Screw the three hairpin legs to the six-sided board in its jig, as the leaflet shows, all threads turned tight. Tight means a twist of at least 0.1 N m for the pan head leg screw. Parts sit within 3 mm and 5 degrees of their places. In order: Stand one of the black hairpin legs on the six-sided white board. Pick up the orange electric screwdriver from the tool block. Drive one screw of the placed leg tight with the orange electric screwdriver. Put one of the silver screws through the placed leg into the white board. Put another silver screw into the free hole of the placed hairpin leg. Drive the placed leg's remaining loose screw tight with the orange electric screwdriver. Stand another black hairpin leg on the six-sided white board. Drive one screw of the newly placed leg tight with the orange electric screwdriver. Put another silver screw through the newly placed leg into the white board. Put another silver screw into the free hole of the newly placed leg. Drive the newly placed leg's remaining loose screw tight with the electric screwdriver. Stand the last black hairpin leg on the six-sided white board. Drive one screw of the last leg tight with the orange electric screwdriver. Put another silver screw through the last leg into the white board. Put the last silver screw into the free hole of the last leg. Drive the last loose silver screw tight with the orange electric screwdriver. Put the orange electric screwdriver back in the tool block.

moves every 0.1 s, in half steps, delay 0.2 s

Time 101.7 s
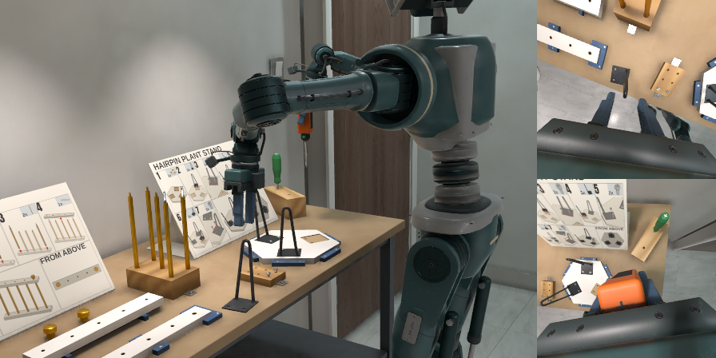C514 R529582756471595511535500594042e614556760 L484619614493599486547516587040e500539551

L499550490
L497540492
L498532496
L500522498
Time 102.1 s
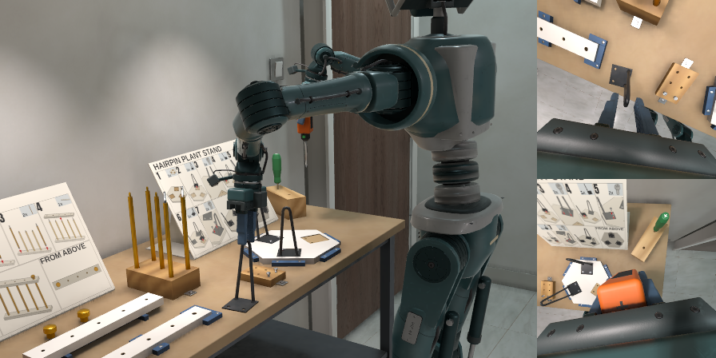C514 R529582756471595511535500594042e614556760 L484631611492599485545517588028e499543553

L500512498
L500506498
hold
hold
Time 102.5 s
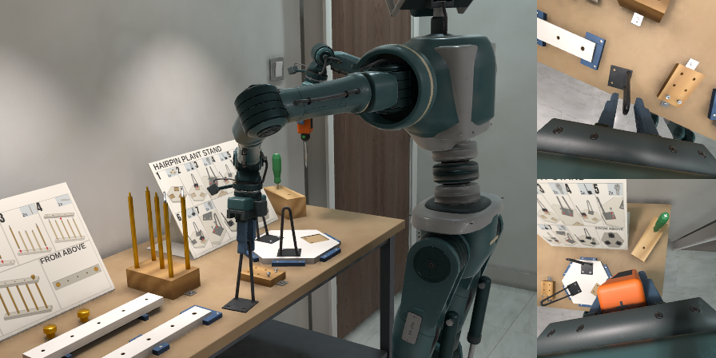C514 R529582756471595511535500594042e614556760 L484635610492599485545517588028e498544554

L500498500500500500472
hold
hold
hold
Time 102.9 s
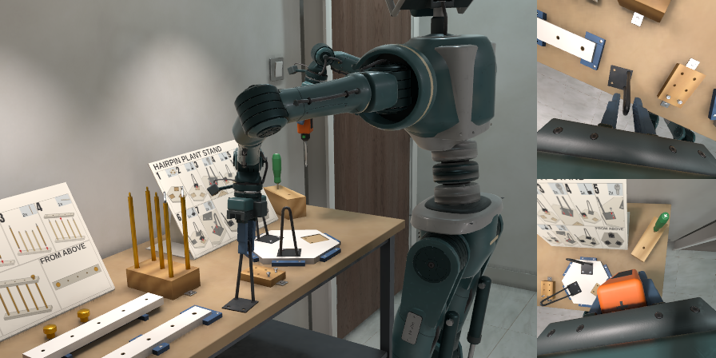C514 R529582756471595511535500594042e614556760 L484635610492599485545517588019e498544554

hold
hold
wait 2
L500480500
L502458504
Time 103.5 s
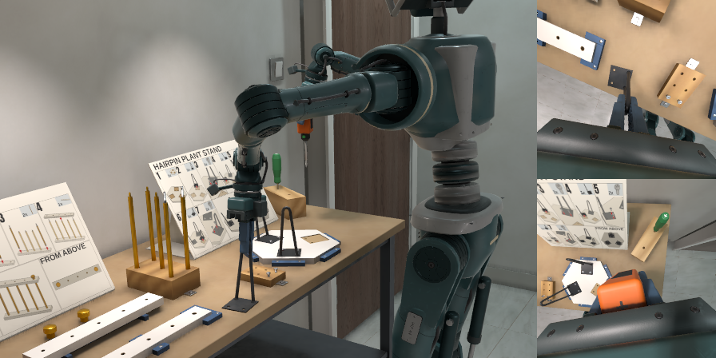C514 R529582756471595511535500594042e614556760 L484635610492599485545517588008e498544554

L523442521500502500500
L545442541500506500500e486482522
L566456563500512500500
L580474577500516500500
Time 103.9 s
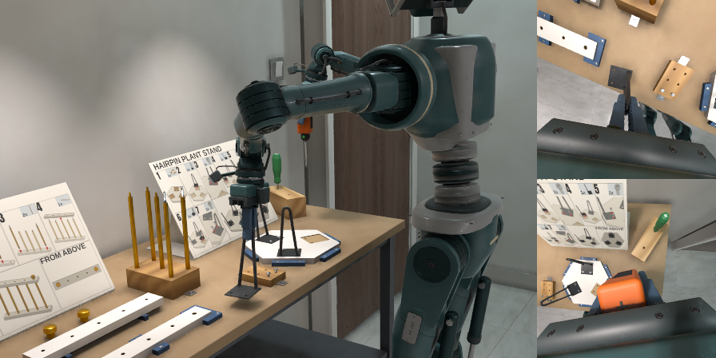C514 R529582756471595511535500594042e614556760 L487626614492599486545516588008e499543552

L586486582500520500500
L587490584500522500500e463500609
L589492584500522498500e470500620
L586492582500522498500e480502623
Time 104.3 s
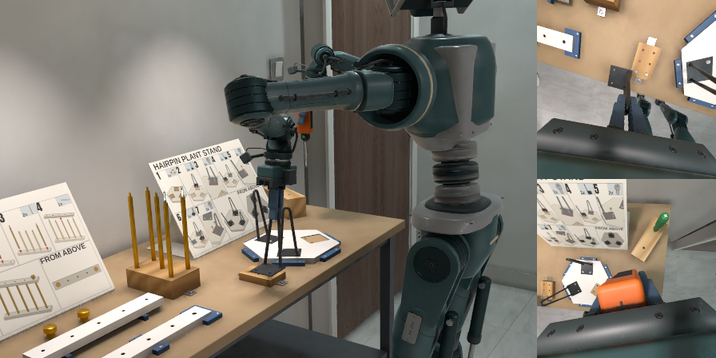C514 R529582756471595511535500594042e614556760 L504621630490599487556517581008e492541567

L586494582500524500500e491508628
L587494584500524500500e504512632
L587494586500522500500e516510633
L583494587502522500500
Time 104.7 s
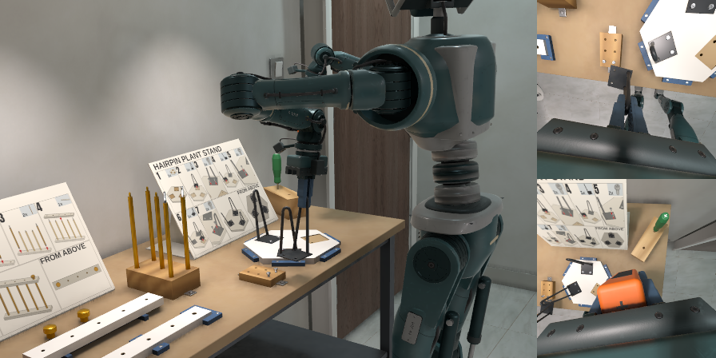C514 R529583756471595511535500594042e614556760 L523620649488599488570517570008e488542594

L576494594502522500500
L566492599502522500500
L551492607500524500500
L532494615502524498500
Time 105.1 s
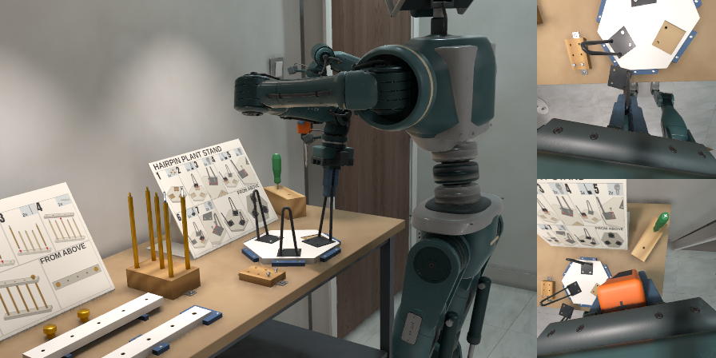C514 R529582756471595511535500594042e614556760 L541618669487599491580516557008e493544622

L504496618502520498500
L480500617502518500500
L470516604502514502500
L472534582502508502500
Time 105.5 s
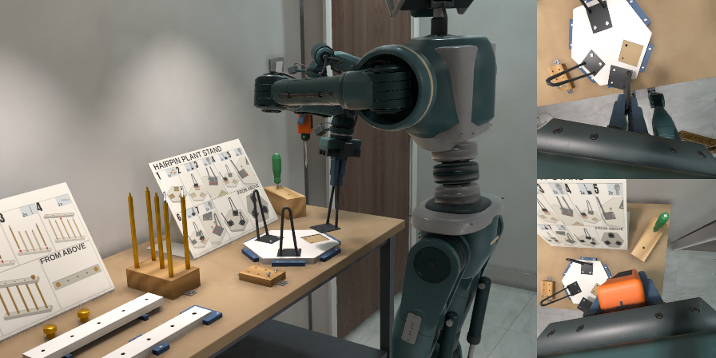C514 R529582756471595511535500594042e614556760 L545618694486599492589516544008e504546641

L481542545502504500500
L490538515
L494524501
L498506498
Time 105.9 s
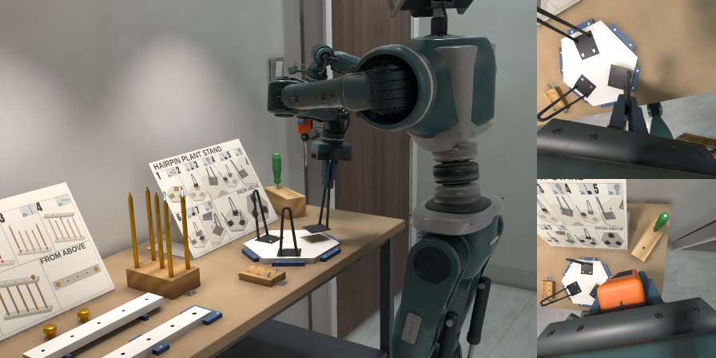C514 R529583756471595511535500594042e614556760 L541625708486599494591515539008e512550649

hold
hold
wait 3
L499508492500498504500
L498516484500496504500
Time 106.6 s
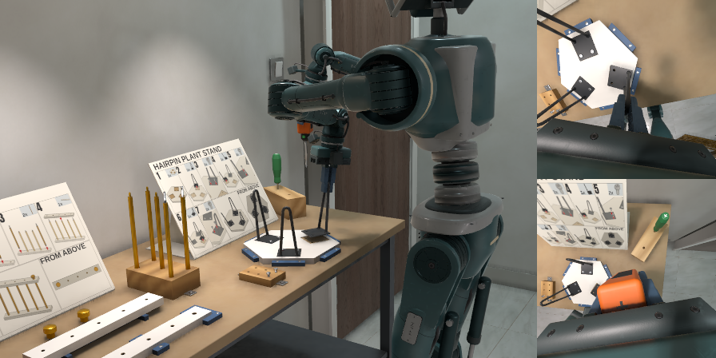C514 R529583756471595511535500594042e614556760 L541627708486599494591515539008e512552649

L499514488
L498508496500500502500
L500508500500500502500
L500506500
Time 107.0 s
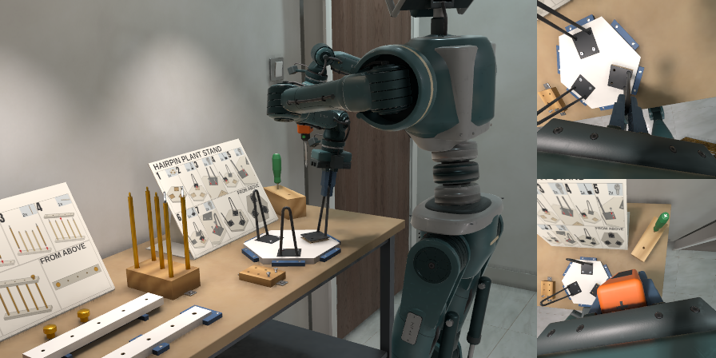C514 R529583756471595511535500594042e614556760 L540629706485599494590516540008e512553648

L500506500
L500506500
hold
hold
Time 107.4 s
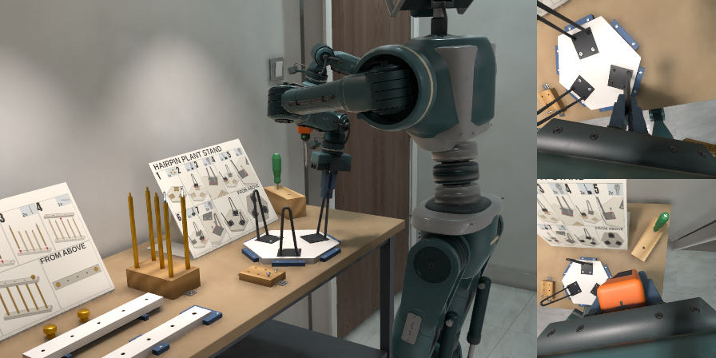C514 R529582756471595511535500594042e614556760 L540631706484599494590517540008e512553648

hold
L500502498500500500520
hold
hold
hold
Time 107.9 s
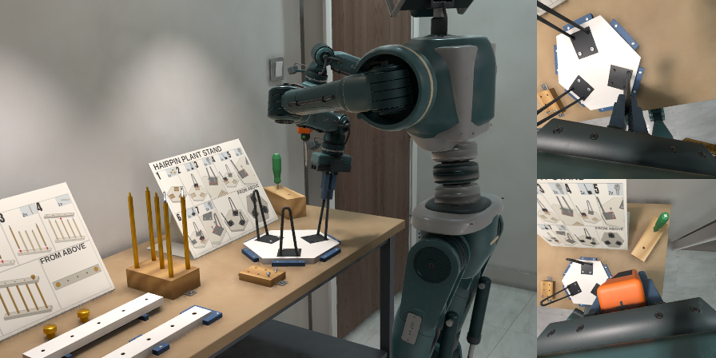C514 R529582756471595511535500594042e614556760 L540631706484599494590517540011e512554648

hold
hold
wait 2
L504478502
L506454497500500500494
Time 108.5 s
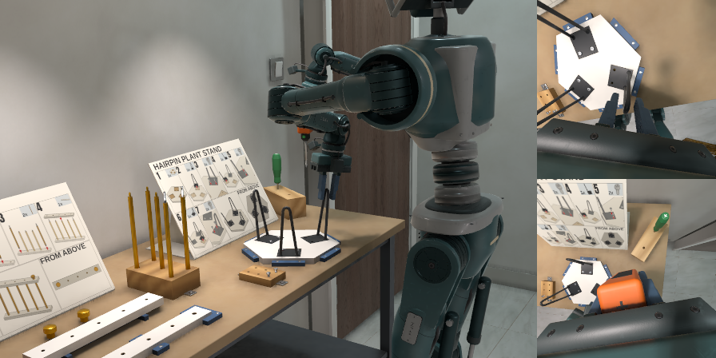C514 R529582756471595511535500594042e614556760 L540632706484599494590517540028e512554648

L503442475
L498448448500498498500
L486478415497496494500
L475516390493496491500e440496423
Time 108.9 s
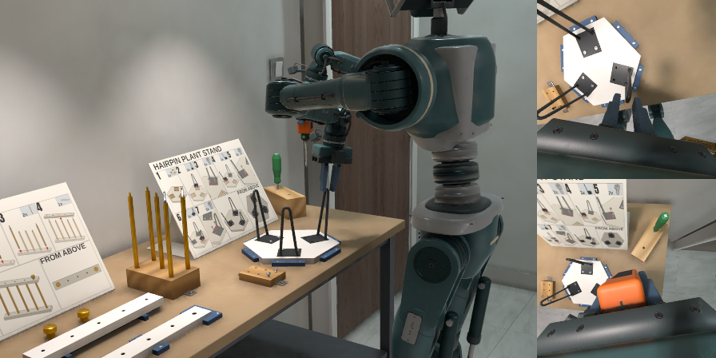C514 R529583756471595511535500594042e614556760 L541624704484599494590517540022e510549647

R500498500500502498500 L468536381493496489500
R500496500 L462542382492496487500
L454544387492494487500
L443544394492494487500
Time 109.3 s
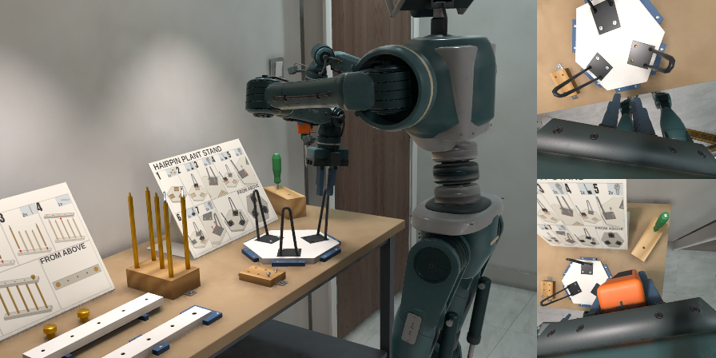C514 R529583756472595511535500593042e613556760 L537624683490599492590513542022e498548631

L434542401493494489500
L427542410495496489500
L420544417495496489500e491502404
L416546421495494489500e498502418
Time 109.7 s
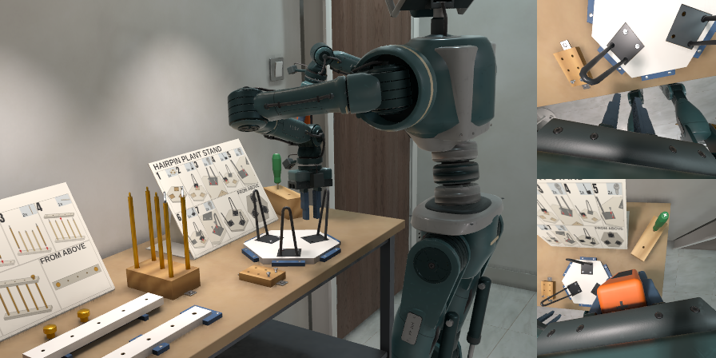C514 R529582756472595511536500593042e613556760 L524633660500599486589506546022e490551607

L423552431495496491500
L437558443495498493500
L460554467
L482544486
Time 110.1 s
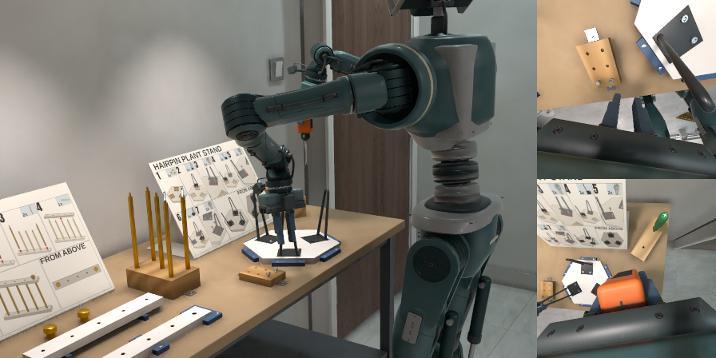C514 R529582756472595511536500593042e613556760 L507644642509598483588501548022e489553588

L498524496
L500508500
hold
L500500500
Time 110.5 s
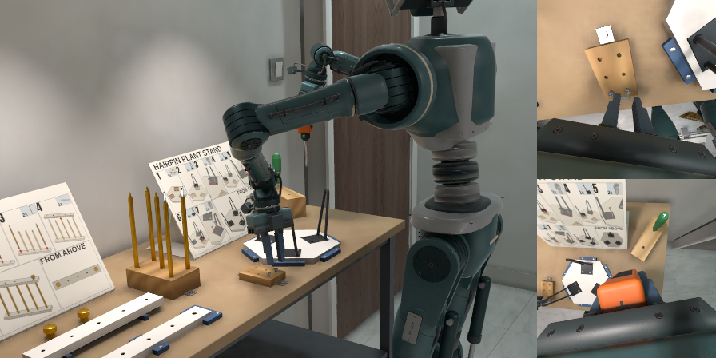C514 R529582756472595511536500593042e613556760 L502653637511598481587500548022e490557586

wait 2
L500510500502498500500
L500518500
L500520500
L500518500
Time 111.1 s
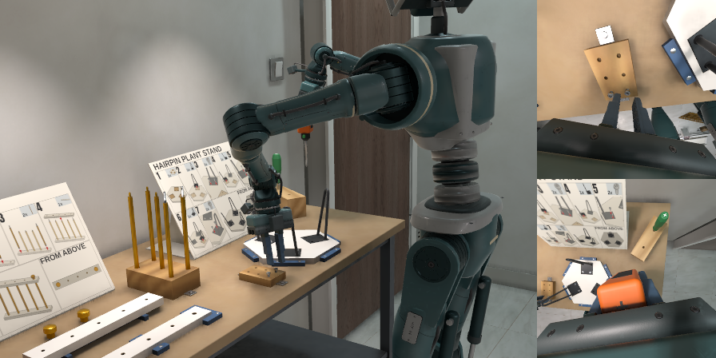C514 R529582756472595511536500593042e613556760 L502654638510598482587500549022e490557586

L500512500
L500508500
hold
hold
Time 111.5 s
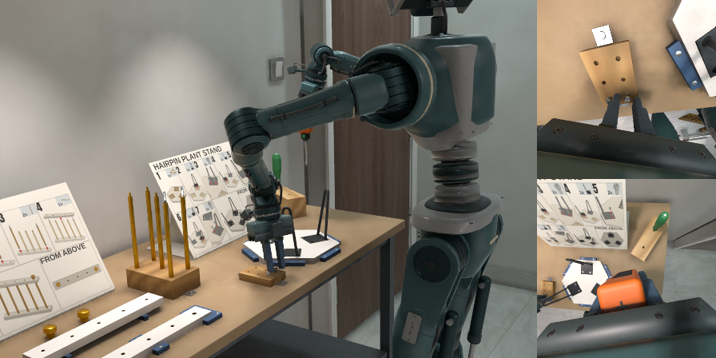C514 R529582756472595511536500593042e613556760 L502658638511598482587500549022e490559587

L500498500500500502478
hold
L500500500500500500500
hold
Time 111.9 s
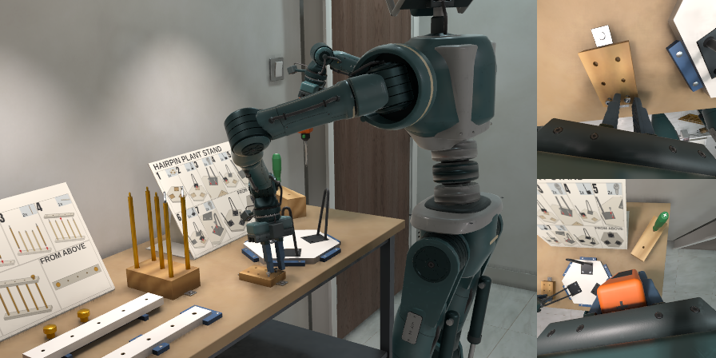C514 R529582756472595511536500593042e613556760 L502658638510598482587500549016e490560587

hold
hold
L502478500
L504452502500498500500
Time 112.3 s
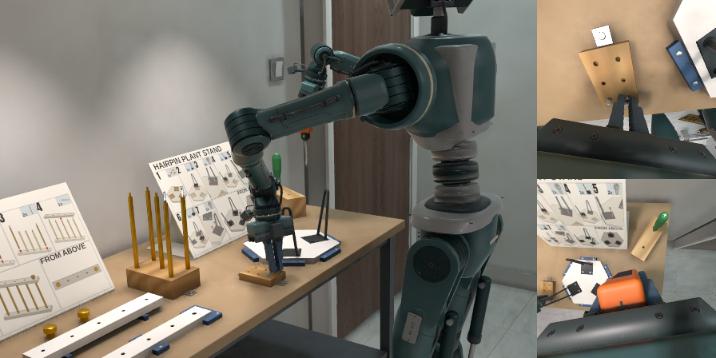C514 R529582756472595511536500593042e613556760 L502658638510598482587500549009e490560587

L513424509500486500500
L528408519500470500500e493454489
L555420538498454500500
L581448557498442498500
